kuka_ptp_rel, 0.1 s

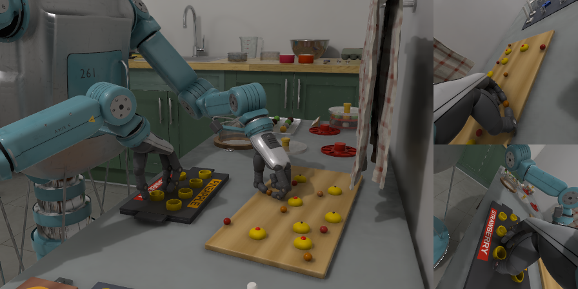R joints 28 43 -47 133 47 -69 -7, 340 -93 35, 0 0 -100, 34 94 0, 41, tips 15 18 124, 21 74 126, 4 73 125. L joints 48 10 -49 85 26 -67 14, 560 3 7, 0 0 -100, -82 58 0, 10, tips 17 -28 106, 18 -62 107, 6 -43 75. Torso joints 234. Base. Camera 724 -769 346, -33 90 -27, 94 35 -1

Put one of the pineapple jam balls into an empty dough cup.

R: PTP_REL {A1 0.48, A2 0.02, A3 0.24, A4 0.60, A5 0.43, A6 -0.71, A7 0.50}
R: GRIP(47.5)
R: SET_index({index_x 0.0, index_y -1.0, index_z 0.1})
L: GRIP(3.9)
L: SET_thumb({thumb_x -0.2, thumb_y -1.0, thumb_z 0.0})
L: SET_index({index_x -0.2, index_y 0.9, index_z -0.1})
